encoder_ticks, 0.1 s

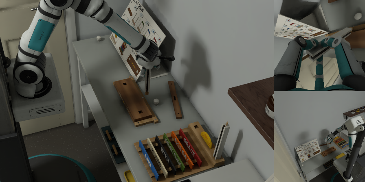R joints 13 18 117 57 51 116, 581 46 264, 30 60 -74, -91 -5 -40, 58, tips 0 -17 146, 17 -5 146, 42 58 147, -12 18 147, -68 -22 147. Torso joints 667. Base. Camera 55 -1212 1360, 26 68 -69, 95 -32 4
2200,2247,3383,2700,2628,3366,58,0,-17,146,17,-5,146,42,58,147,-12,18,147,-68,-22,147,667,0,0,2048

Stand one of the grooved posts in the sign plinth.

2171,2250,3382,2679,2678,3326,43,0,-14,145,14,-2,144,42,58,146,-7,10,143,-69,-22,147,667,0,0,2048
